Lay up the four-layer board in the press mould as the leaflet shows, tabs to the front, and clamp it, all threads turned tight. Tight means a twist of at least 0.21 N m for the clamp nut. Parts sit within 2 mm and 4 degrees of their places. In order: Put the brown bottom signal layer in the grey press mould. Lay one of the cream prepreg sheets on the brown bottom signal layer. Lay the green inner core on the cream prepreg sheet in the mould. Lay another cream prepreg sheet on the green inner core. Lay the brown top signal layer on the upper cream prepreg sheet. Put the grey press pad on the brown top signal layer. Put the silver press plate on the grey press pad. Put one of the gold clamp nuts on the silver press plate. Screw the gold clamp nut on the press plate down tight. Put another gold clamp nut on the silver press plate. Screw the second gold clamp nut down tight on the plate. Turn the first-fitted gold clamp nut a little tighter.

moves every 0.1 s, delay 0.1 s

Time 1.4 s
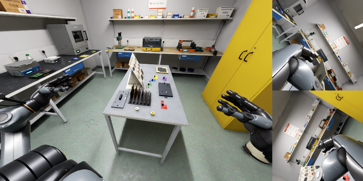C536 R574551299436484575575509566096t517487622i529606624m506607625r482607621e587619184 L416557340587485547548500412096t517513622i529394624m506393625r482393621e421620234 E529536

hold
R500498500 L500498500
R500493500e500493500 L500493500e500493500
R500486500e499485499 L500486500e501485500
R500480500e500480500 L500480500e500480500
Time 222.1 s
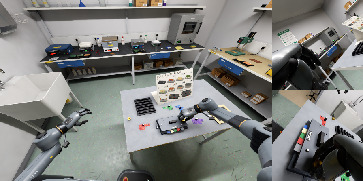C544 R597673336499600500401499516016t517531623i525563624m506565625r487540564e617581260 L415645326529577557464564432046t517485623i526422625m506422625r487460567e398600200 E503545

R500500501501554500500t503529488i499488496m500483493e523481463
R500500501501556500500t504531486i499486495m500481492r500500497
R500500501500548500500
R501500501500535500500t503531486r500501497
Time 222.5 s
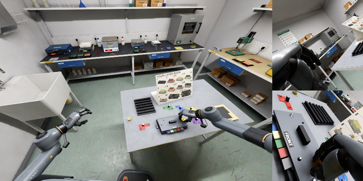C544 R597673336499600500442499582016t517532623i525563624m506566625r487540560e624572249 L415644326529577557464564432046t517485623i526422625m506422625r487460567e398600200 E503545

R501501501500527500500m500480491
R500501501501524500500t503530487m500481491r500501498
R501500501501523500500
R502500501500523500500t503529488m500481492r500501499 L501500501
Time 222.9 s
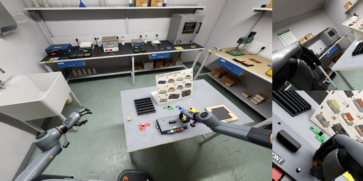C544 R596673337499600501480499598016t517532623i525563624m506566625r487541557e624562256 L415644326529577557464564432046t517485623i526422625m506422625r487460567e398600200 E503545

R502500501499526500500
R502500502500536500500t502525490i499489496m500483493r500501499
R502500502500548499500t501522492i499491497m500485494r500501499
R502500501499554499500t501525490i499490496m500485493 L500499499
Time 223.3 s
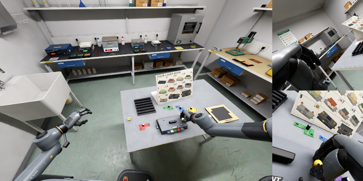C544 R596673337498600501529499596016t518531623i525562624m506565625r486542556e620557266 L415645326529577557464564432046t517485623i526422625m506422625r487460567e398600200 E503545

R502501501499555499500t502528488i499489496m500483492
R503501500499556499500e481514525 L501500500
R503500499499556499500t502530487i499489496
R503501499499555499500t502532486i499488496m500482492e477516524
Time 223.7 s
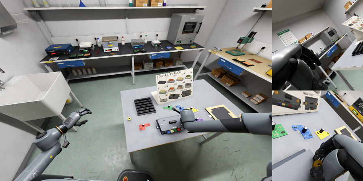C544 R597674337498600501591501541016t517530623i525562624m506565624r486543556e613563276 L415645326529577557464564432046t517485623i526422625m506422625r487460567e399600200 E503545

R503500498500554499500
R502500497500547500500
R501501497499538500500
R500500497499522500500
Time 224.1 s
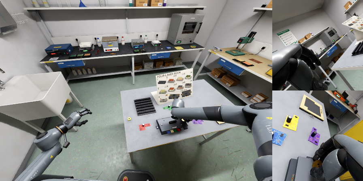C544 R597674337499600501594502467016t516530623i525561624m506565624r486543556e604570282 L415645325529577557464564432046t517485623i526422625m506422625r487460567e398600200 E503545

R500500497499508500500t503531487 L500499499
R499500497 L499499499
hold
Rt502525491i499491497m500486494
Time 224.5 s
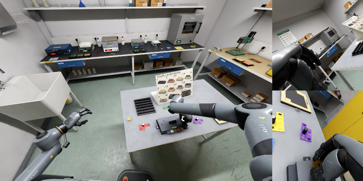C544 R597674337499600500589501454016t516530623i525562624m506565624r486543556e603571283 L414645326529577557464564432046t517485623i526422625m506422625r487460567e398600200 E503545

R500500499500499500500t501510497i500497499m500494498e499497502
R501500500500498500500t500499500i500501500m500501500
R501500500500486500500t500499500
R500501500500471500500t500499500i500502500m500502500
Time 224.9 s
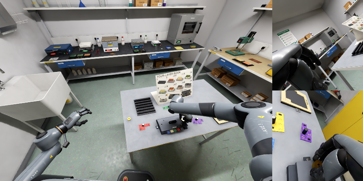C544 R597674338499600500590501457019t517528623i525563624m506566625r486543556e604570283 L415645326529577557464564432046t517485623i526422625m506422625r487460567e398600200 E503545

R499501500500457500500t500499500i500502500m500502500
R499500498500448500500t499496500i500505500m500505500r500500501e522482482
R499500497500444501500t499495500r500499505
R498500497500444501500t498497500i500504501m500502500r500497507e522482477
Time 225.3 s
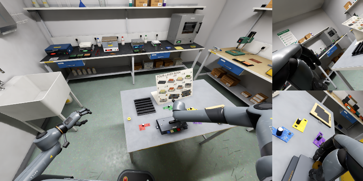C544 R597674338500600500597500522026t517525624i525566624m506569625r486543556e612563276 L415645326529577557464564432046t517485623i526422625m506422625r487460567e398600200 E503545

R498500497500443501500i500503501r500498507
R499500498500443501500r500499505
R499500498500444501500t500501500r500500504e516490475
R498500498500445501500
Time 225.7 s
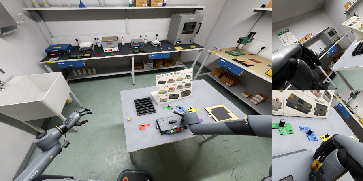C544 R597674338500600501548500588031t516522624i526569625m506570625r487540564e620558266 L415645326529577557464564432046t517485623i526422625m506422625r487460567e398600200 E503545

R499500496500455501500t501502500
R500501496499467500500r500500501
R499501498499473500500
R500500498499473500500
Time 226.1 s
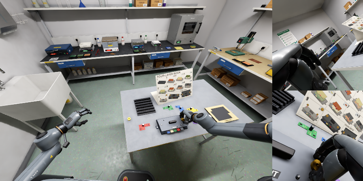C544 R596674338500600501489499599030t517523624i526570625m506570625r487540566e623562257 L414645326529577557464564432046t517485623i526422625m506422625r487460567e398600200 E503545

R502500497499471500500
R503500498500469501500e500529479
R502500498500463501500
R500500500500454500500 L500500500
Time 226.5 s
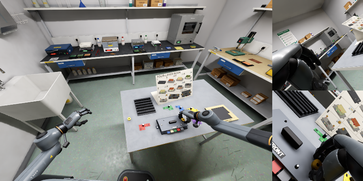C544 R597673337499600500447499585029t517524624i526570625m506570625r487540567e624574250 L414644326529577557464564432046t517485623i526422625m506422625r487460567e398600201 E503545

R500500501500447500500
R500500501500445500500
R500500500499449500500
R500500500499456500500
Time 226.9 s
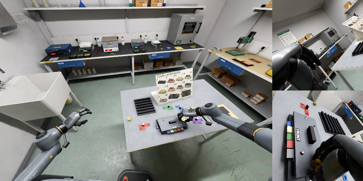C544 R597673337499600502402499521029t517524624i526570625m506570625r487540567e615581263 L415644326529577557464564432046t517485623i526422625m506422625r487460567e398600200 E503545

R500499500499470500500
R500499500499486499500
hold
hold
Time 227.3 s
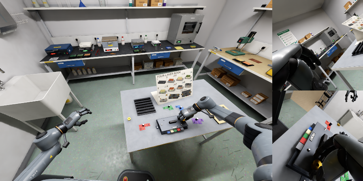C544 R597673337498600501401498485029t517524624i526570625m506570625r487540567e609583270 L415644326529577557464564432046t517485623i526422625m506422625r487460567e398600200 E503545

hold
hold
R500500500t500503500i500497500m500497500
R501500500t500505500i499494500m500491500
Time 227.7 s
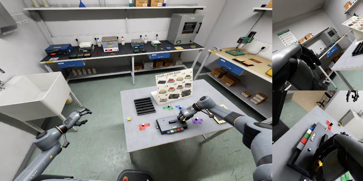C544 R597673337499600501401499485029t517524624i526570625m506570625r487540567e609583271 L415644326529577557464564432046t517485623i526422625m506422625r487460567e398600200 E503545

Rt500505500m500495500
Rt500505500i499494500m500499500
Rt500501500i500499500m500498499
R501500500500503500500t501513496i499493498m500491497r500500499
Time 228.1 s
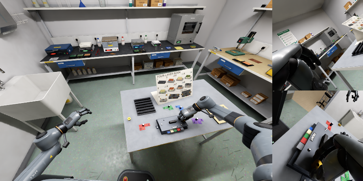C544 R598673337499600501401499485021t517528624i525564625m506567625r487540567e609583271 L415644326529577557464564432046t517485623i526422625m506422625r487460567e398600200 E503545

R500500500500515500500t502523492i499489496m500486495r500500497
R500500499500530500500t503525490i499487495m500485493
R500500499500543500500t502523492i499489496m500487494r500500497
R499500499500551500500t503525491i499488496m500485494r500500497
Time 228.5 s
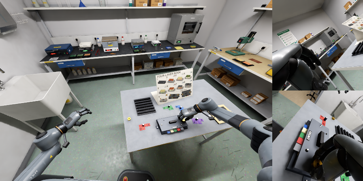C544 R597673336499600500402499517017t517530623i525563624m506565625r487540564e617580260 L415644326529577557464564432046t517485623i526422625m506422625r487460567e398600200 E503545

R499500500501554500500t503528488i499486495m500484493r500500497
R500500500501553500500t504531486i499485494m500482492r500500497
R500500500501543500500r500500497
R500500500500532500500i499484494
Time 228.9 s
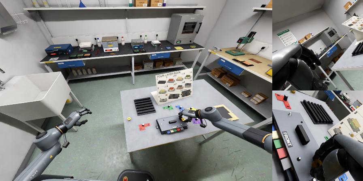C544 R597673337499600500442499582017t517531623i525563624m506566625r487540560e624573249 L415644326529577557464564432046t517485623i526422625m506422625r487460567e398600200 E503545

R500500500500526500500r500501497
R499500500500524500500
R499500500500522500500
R500500501500521500500e494476524
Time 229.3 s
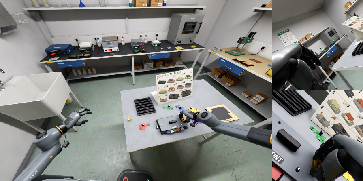C544 R596674337499600500479500598017t517531623i525562624m506566625r487541557e624562256 L415644326529577557464564432046t517485623i526422625m506422625r487460567e398600200 E503545

R500500500500522500500r500501499
R499499501500530500500
R500499502500544500500
R501500502499552499500
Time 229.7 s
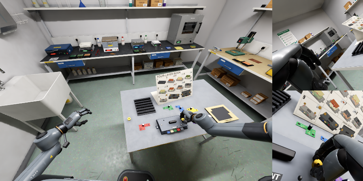C544 R596674337498600501522500597017t517530623i525562624m506565624r486542556e620557265 L415645326529577557464564432046t517485623i526422625m506422625r487460567e398600200 E503545

R501500501499554499500e483508527
R501500501499555499500
R501500501499555499500e479515526
R502500501500555499500
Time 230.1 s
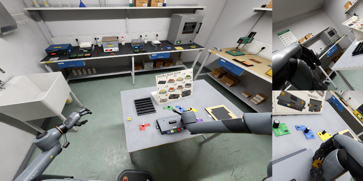C544 R597675337498600500587501550017t517530623i525562624m506565624r486542556e613562276 L415645326529577557464564432046t517485623i526422625m506422625r487460567e399600200 E503545

R502500500500555499500e477517522
R501500500500551500500 L501499500
R501500500499542500500 L501500500
R500500499499527500500
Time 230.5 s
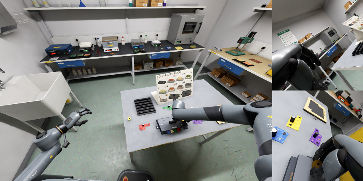C544 R597674337499600501596501473017t517530623i525562624m506565624r486542556e605568283 L415645326529577557464564432046t517485623i526422625m506422625r487460567e398600200 E503545

R500500499500511500500
R499500500t503528489i499488496m500485494r500501500
Rt504530488i499487495m500484493
L499500499
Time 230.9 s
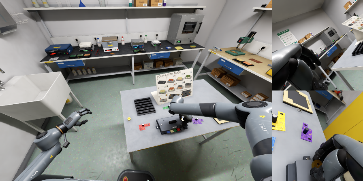C544 R597674337499600500590501457017t517530623i525562624m506565624r486543556e603570284 L415645326529577557464564432046t517485623i526422625m506422625r487460567e398600200 E503545

Rt501515496i499493498m500492497
Rt500499500i500499500m500499500r500499500
Ri500501500m500501500
Rt500499500i500502500m500502500
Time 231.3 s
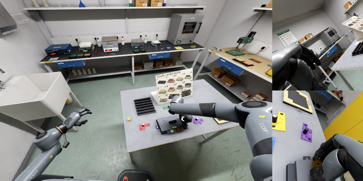C544 R597674337499600500590501457019t517528623i525563624m506565625r486543556e603569284 L414645326529577557464564432046t517485623i526422625m506422625r487460567e398600200 E503545

Rt500499500i500502500m500502500
Rt500497500i500503500m500503500
R500500500t499490500i501510500m500510500r500499504
Rt499485500i501515500m500515500r500498506
Rt499485500i501511500m500512500r500497507
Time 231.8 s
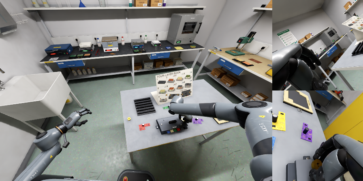C544 R597674337499600500590501457032t517523623i526570624m506572625r487542558e603569284 L414645326529577557464564432046t517485623i526422625m506422625r487460567e398600200 E503545

Rt500494500m500508499r500499506
Rt501500500r500500504
Rt500503500m500501500r500501503
Rm500497500
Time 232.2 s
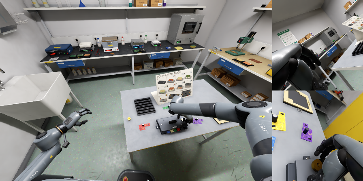C544 R597674337499600500591501458050t517514623i526578624m506583624r487540566e603569284 L414645326529577557464564432046t517485623i526422625m506422625r487460567e398600200 E503545

Rm500496500
Rm500496500
hold
R500495500
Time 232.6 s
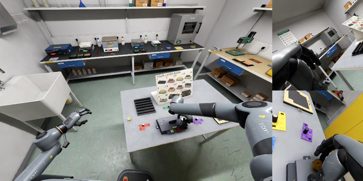C544 R597674337499600500591501458047t516515623i526578624m506578624r487540566e603569284 L414645326529577557464564432046t517485623i526422625m506422625r487460567e398600200 E503545

R500486500
R496477500500498501500e507483499
R491470500499495502500
R476476502498486504500
